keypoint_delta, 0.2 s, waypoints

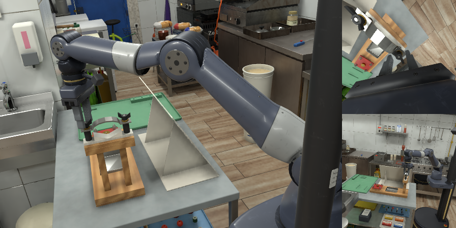R -288 410 846, 0 100 -1, -22 -1 -98, 37. Base. Camera 1556, -4 43 90, 100 8 0

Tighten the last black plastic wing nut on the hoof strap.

R500481499476500502524500501 B500500500
